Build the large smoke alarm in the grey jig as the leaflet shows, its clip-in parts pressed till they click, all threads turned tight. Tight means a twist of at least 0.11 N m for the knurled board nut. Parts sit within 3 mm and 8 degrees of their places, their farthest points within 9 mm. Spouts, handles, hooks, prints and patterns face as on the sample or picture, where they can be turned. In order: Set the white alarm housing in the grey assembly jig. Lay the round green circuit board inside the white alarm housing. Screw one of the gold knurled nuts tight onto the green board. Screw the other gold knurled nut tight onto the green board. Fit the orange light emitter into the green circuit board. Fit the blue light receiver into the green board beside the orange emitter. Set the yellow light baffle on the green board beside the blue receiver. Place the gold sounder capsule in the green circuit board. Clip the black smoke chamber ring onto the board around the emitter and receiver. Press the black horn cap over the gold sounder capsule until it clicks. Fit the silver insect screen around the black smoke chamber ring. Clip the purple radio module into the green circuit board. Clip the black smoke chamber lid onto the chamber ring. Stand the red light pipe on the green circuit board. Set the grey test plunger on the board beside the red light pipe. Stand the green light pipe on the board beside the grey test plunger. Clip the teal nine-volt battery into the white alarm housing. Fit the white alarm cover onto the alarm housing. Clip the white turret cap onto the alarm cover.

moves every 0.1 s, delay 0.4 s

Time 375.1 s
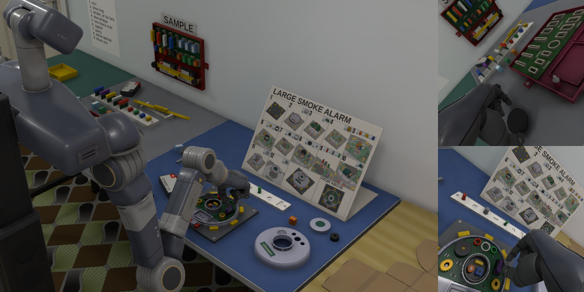C532 R507752577503600503578496563003t515533624i516559625m506543574r490540565l479540558e463751502 L333763727501600500410501456039t515490624i515416625m506456574r490460566l479461559e318708643

R536494466500497500500t500479500i500521500 Lt502482497i502514497l501500497
R536494466500497500500 Lt502481497i502515497m500500497r500500497
R535494466499498501500t500494500i500505500e512485482 Lt501480497i501514498m500500497r500500497l501499498
R535494466499498501500e513484482 Li501515498m500500497l500500498
R536494466499497500500e512484485 Li501515497m500500497r500500497l500500498
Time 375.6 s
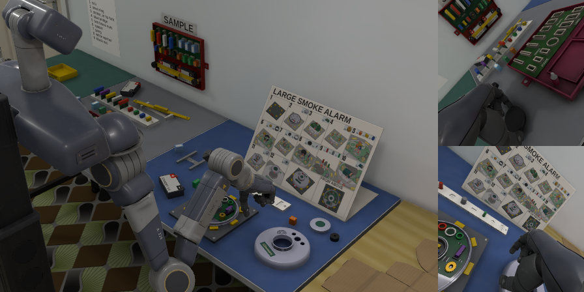C532 R524746561502600502575498566035t515513625i515582626m506543574r490540566l479539560e470745493 L333764727501600500410501456030t515486624i515425625m506456573r490460564l478461558e319709643

R536494466500497500500e513484487 Lm500500497r500500497l500500498
R535495466500497500500e513483488 L500501499m500500497l500499498
R533495468499498500500e513484490 L500498499t502480497m500500497r500499497l500499498
R529495472499498500500e513484492 L500495500
R521496479 L500492500m500499497l500499498
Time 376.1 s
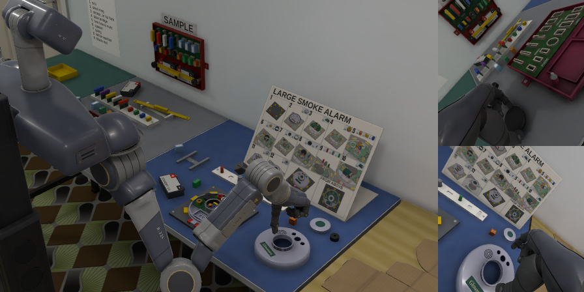C532 R544742542500600501571499570049t515503625i515590626m506543574r490540566l479539560e477737485 L333764727500600500410501456029t515485624i515426625m506456568r491460560l479460555e319709643

R513497486 L499491499i502516497r499499499
R506499493 L499494498
hold
Lt501482497r500499499
hold
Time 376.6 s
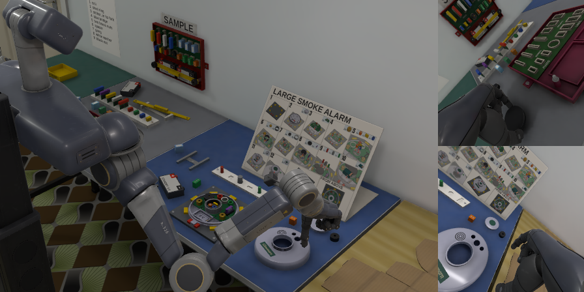C532 R559740528500600500569500573049t515503625i515590626m506543574r490540566l479539560e484728480 L333762727501600500410501456028t515483625i515425625m506456564r491459557l478459552e318708643

hold
L500499499
R499500499
R498500499
hold
hold
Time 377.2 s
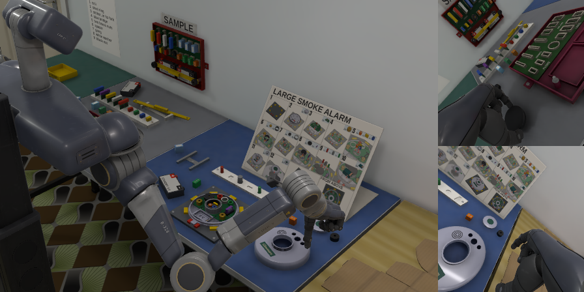C532 R560740527500600500569500573049t515503625i515590626m506543574r490540566l479539560e484728479 L333761727501600500410501456028t515483625i516425625m506455563r490458556l478459551e318708643

hold
L500492499
L501484498
L506476493500501500500e490494493
L514471486
L526477476500502500500
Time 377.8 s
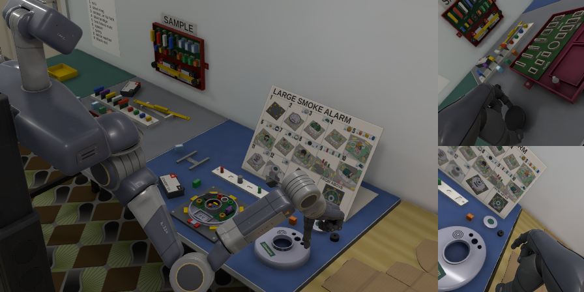C532 R560740527500600500569500573049t515503625i515590626m506543574r490540566l479539560e484728479 L333761727501600500410501456028t515483625i516425625m506455563r490458556l478459551e318708643

R500500499 L535487468500503500500
L539494465500504500500e490516477
L540497464500504500500e493514479
L541499464500504499500e496515482
L540500464500504499500e499514485
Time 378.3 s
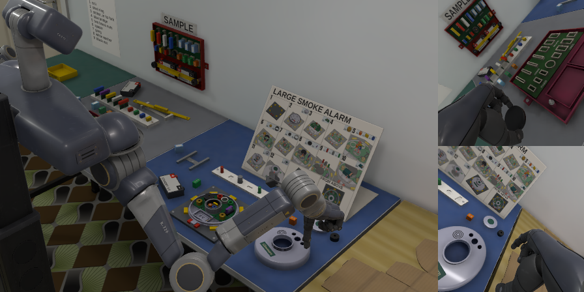C532 R560740527500600500569500573049t515503625i515590626m506543574r490540566l479539560e484728479 L341750719501600501409501458028t515483625i516425625m506455563r490458556l478459551e312708637

L540500464500504500500e501514487
L540499464500504500500e502512490
L540499464499504499500e503510493
L539499464499504499500e504509495
L539500464500504500500e505509497
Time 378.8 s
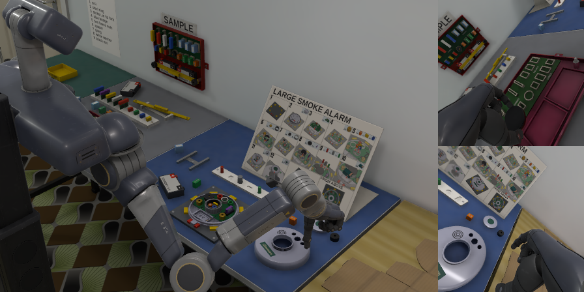C532 R560740527500600500569500573049t515503625i515590626m506543574r490540566l479539560e484728479 L363749700500600501407501464028t515483625i516425625m506455563r490458556l478459551e308717626

L540500464500504500500e506508500
L540499464500504499500e508508503
L539499464500504499500t502482497r500499500e510507506
L539500464499504500500e512506510
L539500464499504500500e514505513
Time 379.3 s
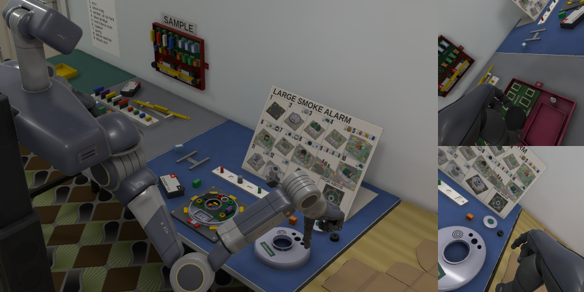C532 R560740527500600500569500573049t515503625i515590626m506543574r490540566l479539560e484728479 L385749680500600501404500471028t515483625i516425625m506455563r490458556l478459551e310722622

L540500464500504499500e517506516
L539499465500504499500e520506518
L539499465500504500500e525505521
L539500464500504500500e529504523
L539500464500503500500
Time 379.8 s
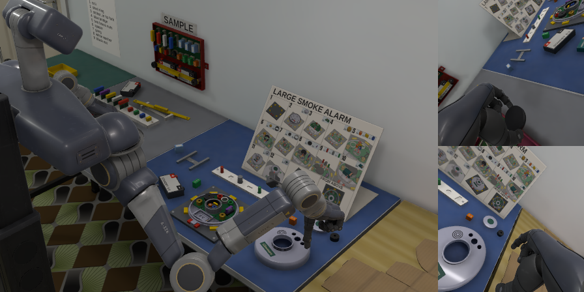C532 R560740527500600500569500573049t515503625i515590626m506543574r490540566l479539560e484728479 L408749661500600500402500478028t515483625i516425625m506455563r490457556l478459551e316726626

L539499464500503499500
L539499464500504499500
L539499465500504499500
L539500465500504500500e549499518
L539500464500504500500e551496515
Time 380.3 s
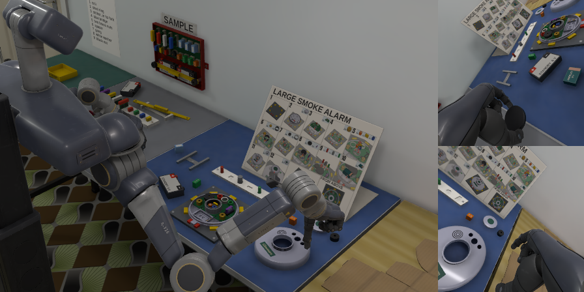C532 R560740527500600500569500573049t515503625i515590626m506543574r490540566l479539560e484728479 L430749641500600500401500485028t515483625i516425625m506455563r490457556l478458551e330728638

L539499464500504499500e553496510
L538499464500504499500e553496505
L538500464500503499500e553494501
L539500464500503499500
L539499464500504499500
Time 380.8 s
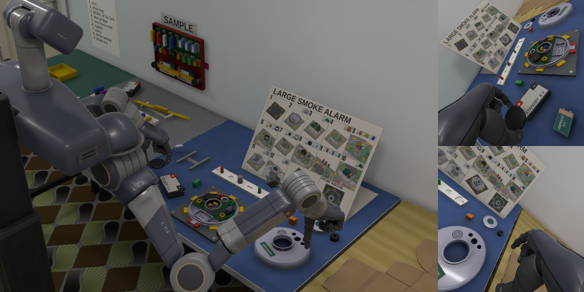C532 R560740527500600500569500573049t515503625i515590626m506543574r490540566l479539560e484728479 L452749622500600500400500493028t515483625i516425625m506455563r490457556l478458551e356729648

L538499464500504499500
L538500464500504499500e547488486
L538500465500504499500e545486484
L536503467500504499500e539488481
L532507471499503499500
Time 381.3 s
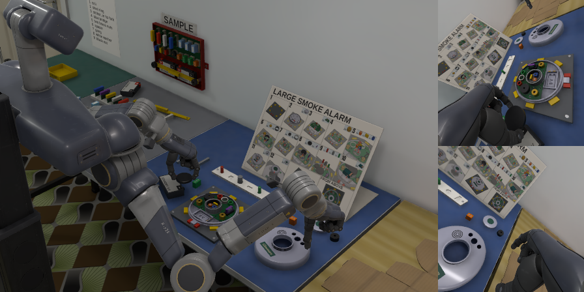C532 R560740527500600500569500573049t515503625i515590626m506543574r490540566l479539560e484728479 L474749602500600500400500499028t515483625i516425625m506455563r490457556l478458551e386725647

L521510481500502499500
L510511490
L502507497500501499500
hold
hold
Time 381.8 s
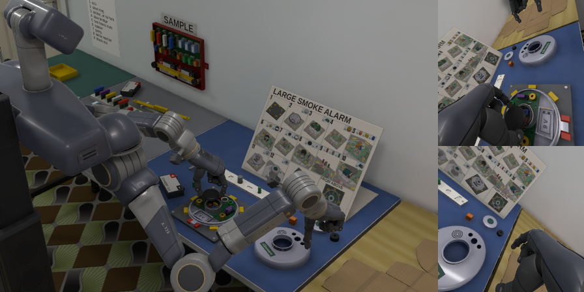C532 R560740527500600500569500573049t515503625i515590626m506543574r490540566l479539560e484728479 L494751585500600500400500506028t515483625i516425625m506455563r490457556l478458551e408719638

L499500500
hold
L497501499
L495503498
L495504499
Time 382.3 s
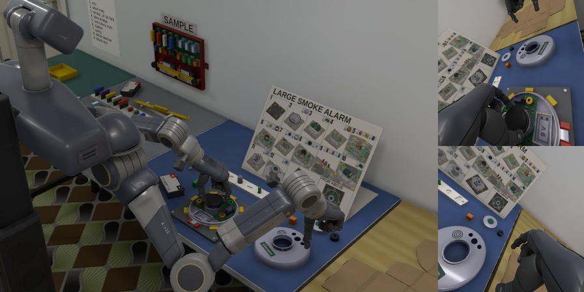C532 R560740527500600500569500573049t515503625i515590626m506543574r490540566l479539560e484728479 L495754583501600500400501507028t515483625i516425625m506455563r490457556l478458551e410720635

L497503500
L498502500
hold
hold
L498500500t502487498i501511498
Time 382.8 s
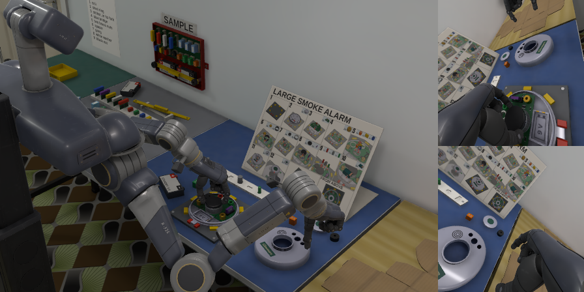C532 R560740527500600500569500573049t515503625i515590626m506543574r490540566l479539560e484728479 L494755583501600500400501507028t515483625i516425625m506455563r490457556l478458551e409721635

L498499500t500496500i500503500
L498497500t500501500i500499500
L498493500500500499500t500503500i500498500
L498491500t500504500i500497500
L498491501499500498500i500497500
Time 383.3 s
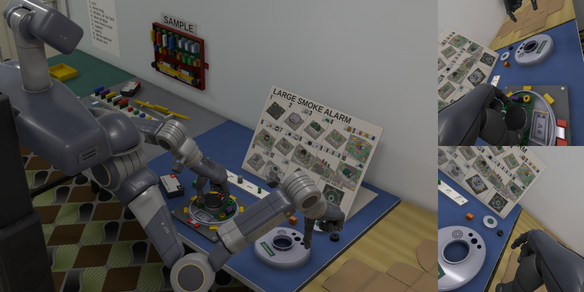C532 R560740527500600500569500573049t515503625i515590626m506543574r490540566l479539560e484728479 L494755583501600500400501507029t515483625i516425625m506455563r490457556l478458551e409721635

Lm500500502r500501501l500501501
Lm500501506r500500503l501502503
L499499500i500499500m500502507r500502506l500502505
Lt500491500i500508500m500501510r500502509l501501508
Lt500488500i500512500
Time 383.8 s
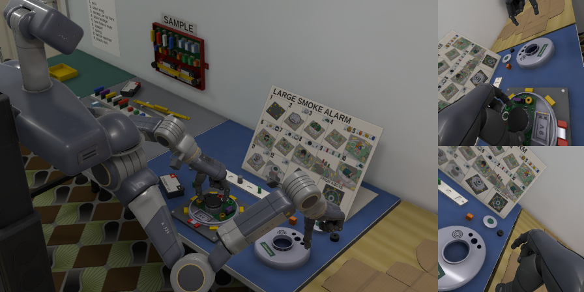C532 R560740527500600500569500573049t515503625i515590626m506543574r490540566l479539560e484728479 L494752583503600499400503507035t515488625i515421625m506455563r490457556l478459551e409721636

Lt500488500i500512500
Lt500489500i500505500l500500501
Lt500496500i500505500
Lt500496500
Lt500496499i500506499m500500499r500500499l500500499
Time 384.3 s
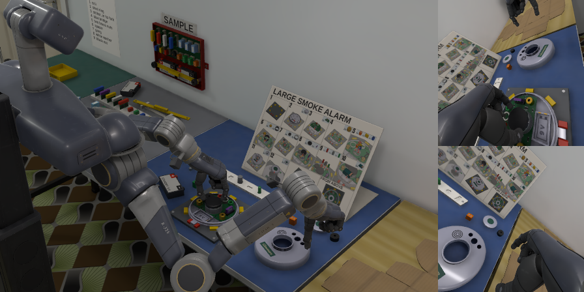C532 R560740527500600500569500573049t515503625i515590626m506543574r490540566l479539560e484728479 L494752583503600499400503507022t515480625i515428625m506457574r490460566l479461560e409721636

Lt500498500i500502500m500500499r499500500
L498501500
L498504500
L499506500m500500501
L499508500r501500500
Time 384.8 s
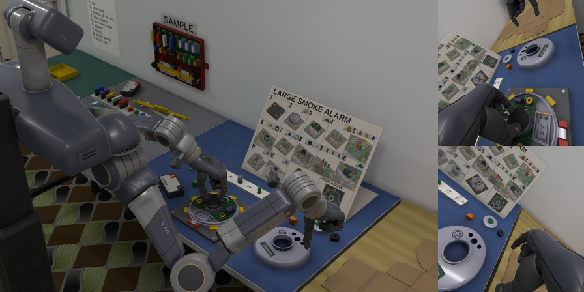C532 R560740527500600500569500573049t515503625i515590626m506543574r490540566l479539560e484728479 L494752583503600499400503507010t515471624i516436625m506457574r490460566l479461560e409721636

L499510500i499500500
L499513500
L499516500l500500501
L498519500e497505500
L498520500t501500500
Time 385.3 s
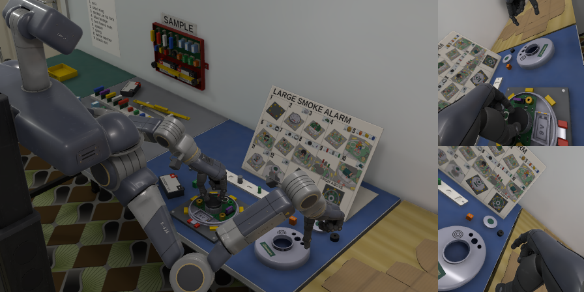C532 R560740527500600500569500573049t515503625i515590626m506543574r490540566l479539560e484728479 L494753583503600499400503507010t515471625i516436626m506457574r490460566l478461559e408721636

hold
L499520501
hold
hold
L498515501t502503501i500496500
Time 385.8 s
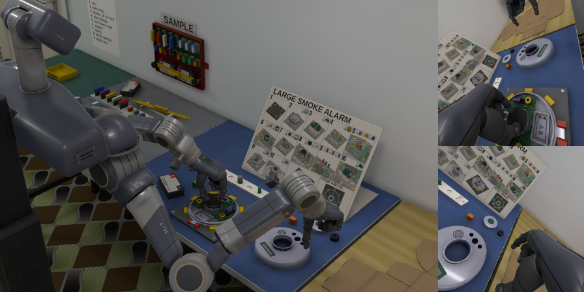C532 R560740527500600500569500573049t515503625i515590626m506543574r490540566l479539560e484728480 L494753583503600499400503507010t514471624i515436625m506457574r490460566l478461560e409721636

L498510501i500495500
L499505501t502504501i500495500
L498500500t502505501i500495500
L498494502
L498488506t501505501i499500500
L500486519500502499500t499500500i499502500
L502489532500503499500t499495500
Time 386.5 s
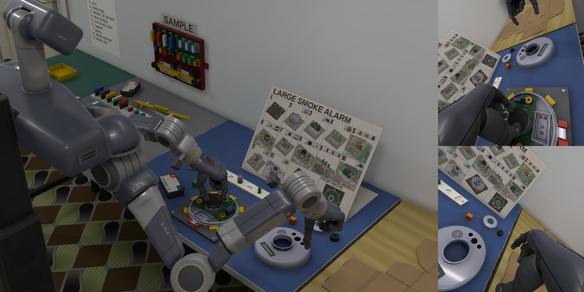C532 R561741527500600500569500573049t515503625i515590626m506543574r490540566l479539560e484728479 L494753583502600499400502507013t516472624i515432625m506457575r490460566l478461560e409721636

L504493542500504500500t498494500i500504500
L505497547500505500500t499495500i500504500e485493516
L505499549500505499500i500504500e484494515
L504500549500505499500t500496499m500500499l501500499e486495513
L504501548500505499500t501491497i501508498m500500498r500500498l501500498e489495510
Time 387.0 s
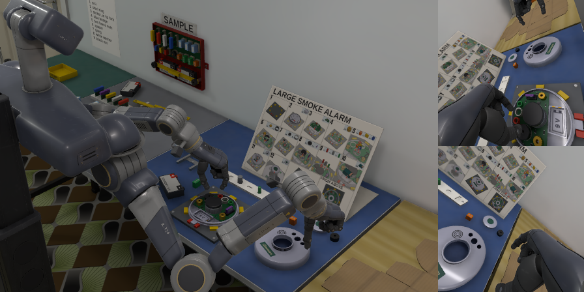C532 R560740527500600500569500573049t515503625i515590626m506543574r490540566l479539560e484728479 L495748593503600499401503510015t516474625i515432625m506457574r490460566l478461560e406719640

L504501547500504499500t500497499i500502499m500499500r499500500l501500500
L504505544500504500500t501494499i501506499m500500499r500500499l500500499
L503508539500504500500t500492498i501508498m500500497r500500497l500500497
L501510525500503499500t501490497i502510497r500500497l500500497
L500510512t499507502i499495502m500500502r500500502l500500502
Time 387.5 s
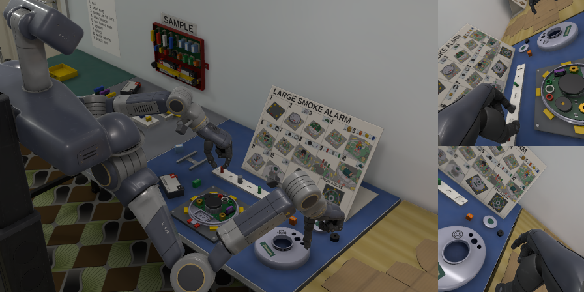C532 R560740527500600500569500573049t515503625i515590626m506543574r490540566l479539560e484728479 L498748620503600499402504519003t515465623i516439624m506457573r490460565l479461559e399716648

L499507503t499511503m500500502r500500502l500500502
Lm500500502r500500502
Lm500500501r500500501l500500501
L499500500
hold
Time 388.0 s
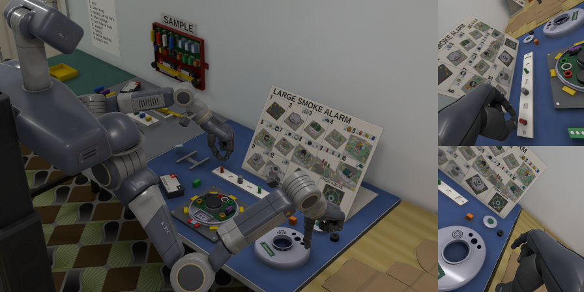C532 R560740527500600500569500573049t515503625i515590626m506543574r490540566l479539560e484728479 L500752635504600498403504524000t515462623i516442624m507457572r490460564l479461558e397716649

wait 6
L498500500
L498505500
L498510500501500500500
L498512500
L499512499
L499511500
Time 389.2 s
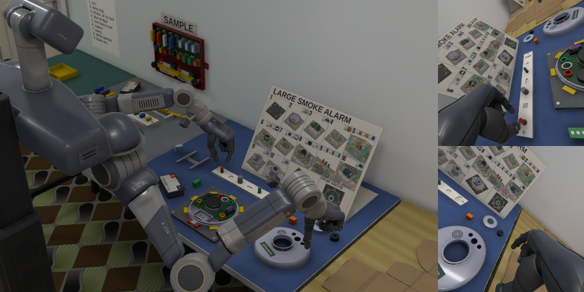C532 R560740527500600500569500573049t515503625i515590626m506543574r490540566l479539560e484728479 L500753634504600498403504524008t515470624i515438626m507457574r490460566l478461560e397716648

L498509500
L499505500
hold
hold
Lt500495500i500505500
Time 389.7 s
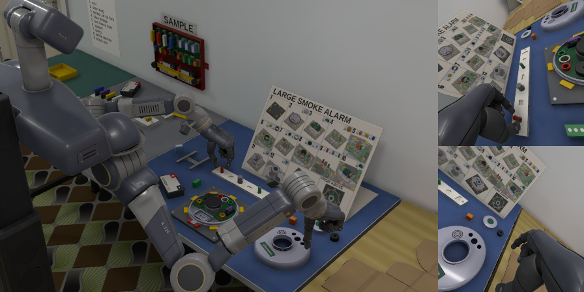C532 R560740527500600500569500573049t515503625i515590626m506543574r490540566l479539560e484728479 L500759634504600499403504524008t515470624i515438626m507457574r490460566l478461560e396719647

Lt500494500i501506500
Li501507500
Lt500495500i501507500
Lt500498499i500503499
Lt501494498i501507497m500500499r500500499l500500499
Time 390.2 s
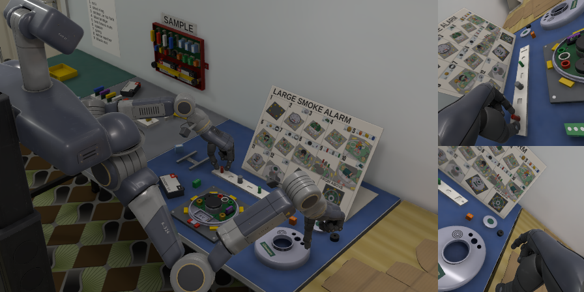C532 R560740527500600500569500573049t515503625i515590626m506543574r490540566l479539560e484728479 L500761634504600499403504524005t515468625i515439626m507457574r490460566l478461560e396720647

L498499500t501492497i501509496m500500497r500500497l501500497
L498496500t501488497i502510496
L498493500m500500497r500500497
L499491500t501490498m500500497r500500497l500500498
L499491500m500500497l500500498e502494504
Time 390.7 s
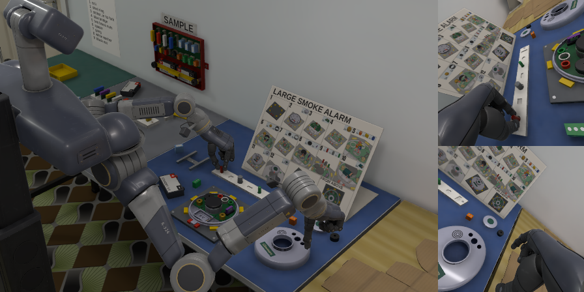C532 R560740527500600500569500573049t515503625i515590626m506543574r490540566l479539560e484728479 L500761634504600499403504524000t515465625i516444626m507457573r490460565l478461559e396720647

Lm500500497r500500497l500500498
Lm500500497l501499498
hold
Lt502490497m500499498r499499498l500499498
hold
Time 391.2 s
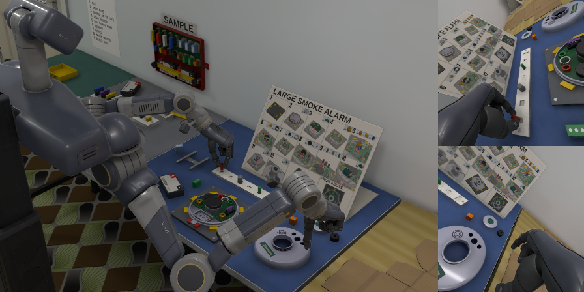C532 R560740527500600500569500573049t515503625i515590626m506543574r490540566l479539560e484728479 L500757634504600499403504524000t514464625i516444626m507457569r490460561l479461555e396718648

hold
L498499500
Lm500500499r500498499l500499499
hold
L498500500
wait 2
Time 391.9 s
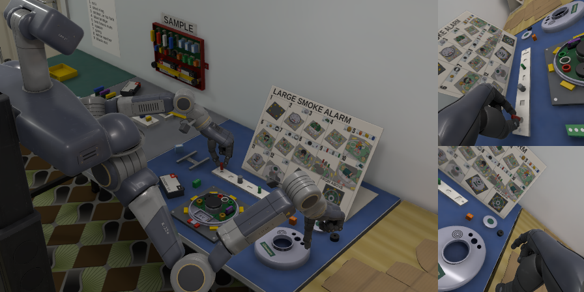C532 R560740527500600500569500573049t515503625i515590626m506543574r490540566l479539560e484728479 L500757634504600499403504524000t515464625i516444626m507456565r490459558l478459552e396718648

L499493500
L499485498500501500500
L498478490500503500500
L498474479500505500500
L498479467500508501500
L498486457500511501500
L498493453500513501500e514495494
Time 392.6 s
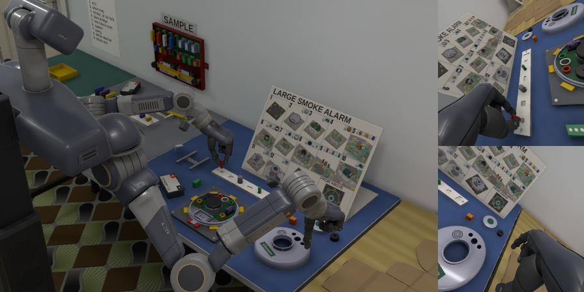C532 R560740527500600500569500573049t515503625i515590626m506543574r490540566l479539560e484728479 L499755634504600499403504524000t515464625i516444626m507456565r490458557l478458552e396717648

L498497452500513501500e514495493
L497500454500512501500
L497503458500511501500
L497509469500508500500
L498515481500505500500
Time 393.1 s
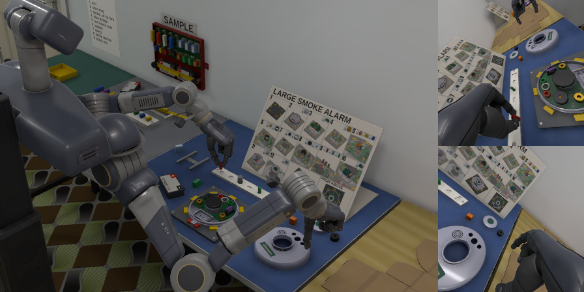C532 R560740527500600500569500573049t515503625i515590626m506543574r490540566l479539560e484728479 L499746616502600499408503540000t515464625i516444626m507456565r490458557l478458552e402714647

L498515491
L499512498
L499507500
hold
hold
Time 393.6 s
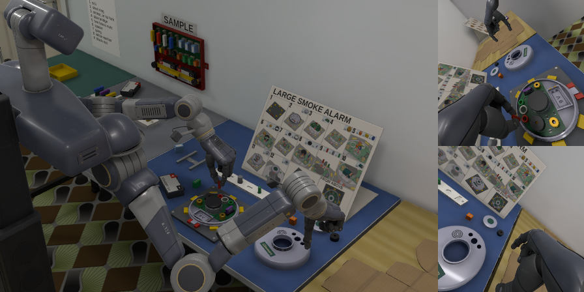C532 R560740527500600500569500573049t515503625i515590626m506543574r490540566l479539560e484728479 L498749596501600499417501556000t515464625i516444626m507456565r490458557l478458552e407715642

hold
L499502500
L500505500500500501500
L500506500t503490497
L500506500
L499506500
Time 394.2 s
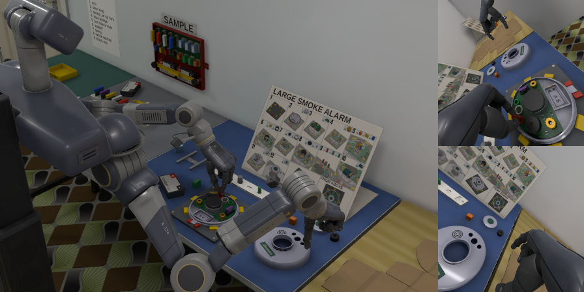C532 R560740527500600500569500573049t515503625i515590626m506543574r490540566l479539560e484728479 L498753596501600499417501556000t515464625i516444626m507456565r490458557l478458552e407717641

L498504500
L498502500
hold
hold
Lt500495499i500505499
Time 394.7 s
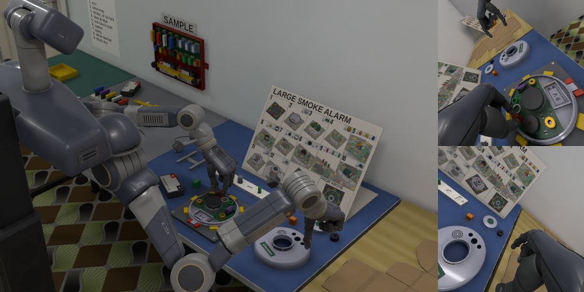C532 R560740527500600500569500573049t515503625i515590626m506543574r490540566l479539560e484728479 L499756596500600499417500556000t516464625i516444626m507456565r490458557l478458552e407718640

Lt500501500i500501500
Lt500502500i500499500
Lt500503500i500498500
Lt500503500i500496500
Lt500504499i500494499m500500502r500500502l500500501
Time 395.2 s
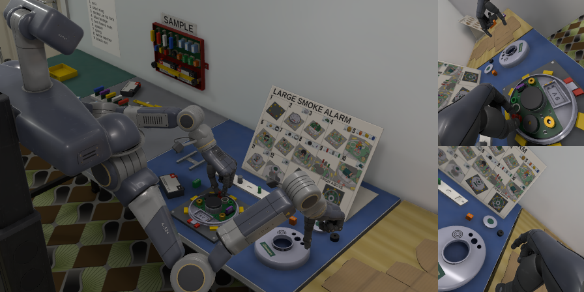C532 R560740527500600500569500573049t515503625i515590626m506543574r490540566l479539560e484728479 L499757596500600499417500556000t516463625i516443626m507456565r490458557l478458552e407718640

Lt499502500i499494499r500502503l501502503
Li499497499m500503505r500502507l500501503
Lt499500500i499500500m500502505l501502505
hold
L499495500i500502500r500500502l501501504
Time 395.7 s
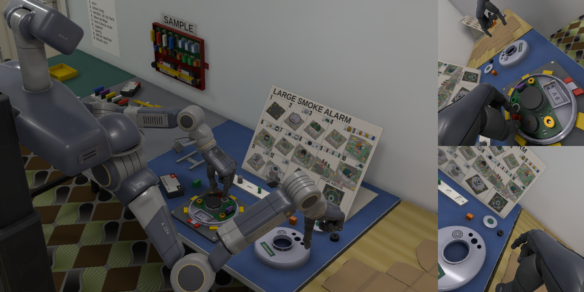C532 R560740527500600500569500573049t515503625i515590626m506543574r490540566l479539560e484728479 L499757596500600499417500556005t516468625i516440626m507456565r490458557l478458552e407718640

L499489500m500500502r500500502l500500502
L501482504500499499500m500500502
L506477511500498499500l500500501e505486505
L511479520500496499500t500504500i500496500m499499502e506484505
L515488526499495499500e506488502
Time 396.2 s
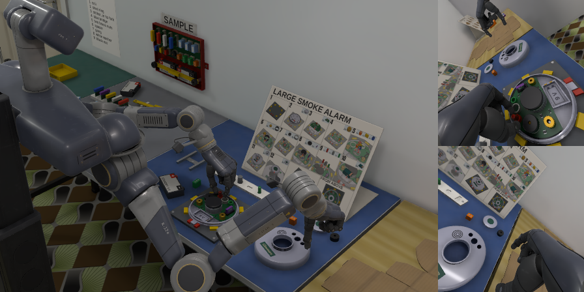C532 R560740527500600500569500573049t515503625i515590626m506543574r490540566l479539560e484728479 L499757596500600499417500556006t515469625i515437626m507458571r490460564l479461558e407718640

L514495525499495499500
L509497517500496499500
L506499513
L507500514500497499500
L510501519500496499500
